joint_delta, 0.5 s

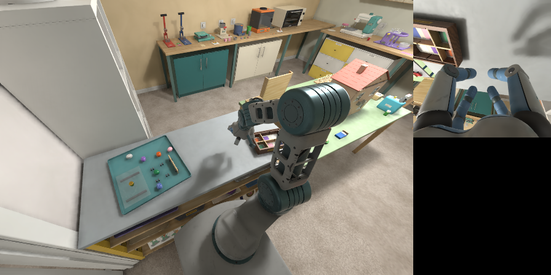R joints 80 -72 6 134 12 15 -52, 453 -280 934, 37 -25 -89, 75 65 13, 40, tips 0 -30 157, 30 0 158, 0 30 158, -29 0 158. Torso joints 595. Base. Head -25 49. Camera 11 130 1564, 60 -28 -75, -43 -91 0

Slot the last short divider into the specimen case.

R474307483516532525647501t500500500i500500500m500500500r500500500 T499 B500500500
